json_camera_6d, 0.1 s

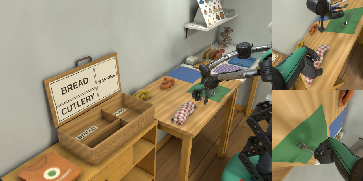R 557 -43 1888, 82 39 42, -47 3 88, 0, tips 14 43 123, 21 52 125, 4 51 125, -12 55 121, -28 52 110. L 404 61 1580, 0 89 46, 40 42 -81, 35, tips 15 -22 124, 21 -72 125, 4 -72 125, -13 -73 122, -28 -74 109. Base. Camera 1712, 0 -89 -46
{"right": {"position": [0.557, -0.043, 1.888], "rotation": [-0.334, 0.918, -0.212, -0.467, 0.035, 0.884], "gripper": 0.000, "thumb": [0.014, 0.043, 0.123], "index": [0.021, 0.052, 0.125], "middle": [0.004, 0.051, 0.125], "ring": [-0.012, 0.055, 0.121], "little": [-0.028, 0.052, 0.110]}, "left": {"position": [0.404, 0.061, 1.580], "rotation": [0.916, -0.188, 0.355, 0.402, 0.421, -0.813], "gripper": 0.035, "thumb": [0.015, -0.022, 0.124], "index": [0.021, -0.072, 0.125], "middle": [0.004, -0.072, 0.125], "ring": [-0.013, -0.073, 0.122], "little": [-0.028, -0.074, 0.109]}, "base": [0.000, 0.000, 0.000]}

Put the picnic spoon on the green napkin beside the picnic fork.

{"right": {"position": [0.558, -0.039, 1.891], "rotation": [-0.341, 0.913, -0.225, -0.471, 0.042, 0.881], "gripper": 0.000, "thumb": [0.016, 0.048, 0.121], "index": [0.020, 0.046, 0.124], "middle": [0.004, 0.050, 0.124], "ring": [-0.012, 0.055, 0.121], "little": [-0.028, 0.052, 0.110]}, "left": {"position": [0.403, 0.061, 1.579], "rotation": [0.916, -0.188, 0.355, 0.401, 0.421, -0.813], "gripper": 0.035, "thumb": [0.015, -0.022, 0.124], "index": [0.021, -0.072, 0.125], "middle": [0.004, -0.072, 0.126], "ring": [-0.013, -0.072, 0.122], "little": [-0.028, -0.074, 0.109]}, "base": [0.000, 0.000, 0.000]}
